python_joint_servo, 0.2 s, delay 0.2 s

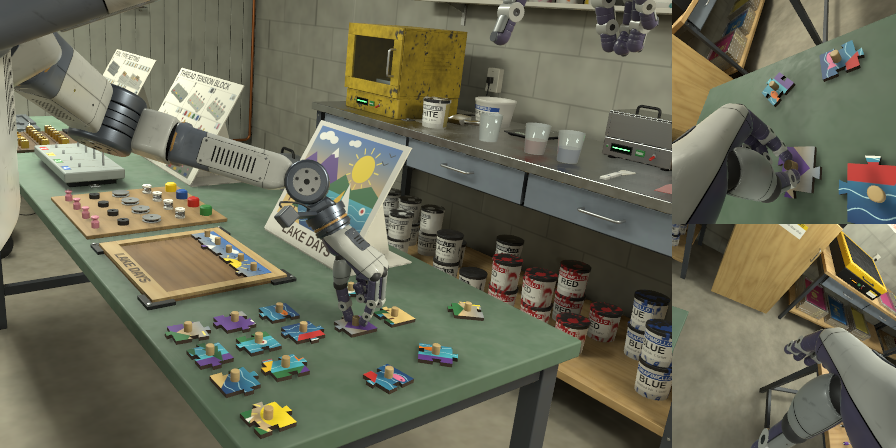R joints 110 17 -82 83 -106 91 -116, 607 -14 469, 0 0 -100, 100 0 0, 96, tips 15 -12 123, 21 106 124, 4 106 125, -13 107 122, -28 104 102. L joints 32 57 -47 86 80 -44 -29, 554 334 22, 1 0 -100, -77 64 -1, 1, tips 15 -36 125, 16 -60 126, 6 -44 74, -10 -40 66, -21 -39 60. Torso joints 790. Camera 247 -568 478, 27 91 -31, 96 -26 7
right.servo_j([1.925, 0.305, -1.423, 1.449, -1.852, 1.593, -2.021])
right.gripper.move(0.096)
right.move_thumb(0.015, -0.012, 0.123)
right.move_index(0.021, 0.106, 0.124)
right.move_middle(0.004, 0.106, 0.125)
right.move_ring(-0.013, 0.107, 0.122)
right.move_little(-0.028, 0.104, 0.102)
left.servo_j([0.552, 1.000, -0.829, 1.498, 1.398, -0.761, -0.504])
left.gripper.move(0.001)
left.move_thumb(0.015, -0.036, 0.125)
left.move_index(0.016, -0.060, 0.126)
left.move_middle(0.006, -0.044, 0.074)
left.move_ring(-0.010, -0.040, 0.066)
left.move_little(-0.021, -0.039, 0.060)
torso.move(0.790)

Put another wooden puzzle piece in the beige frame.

right.servo_j([1.927, 0.305, -1.422, 1.452, -1.852, 1.595, -2.019])
left.servo_j([0.531, 1.097, -0.802, 1.624, 1.310, -0.753, -0.271])
left.gripper.move(0.000)
left.move_thumb(0.016, -0.048, 0.120)
left.move_index(0.018, -0.050, 0.121)
left.move_middle(0.006, -0.044, 0.071)
left.move_ring(-0.010, -0.040, 0.063)
left.move_little(-0.020, -0.039, 0.057)
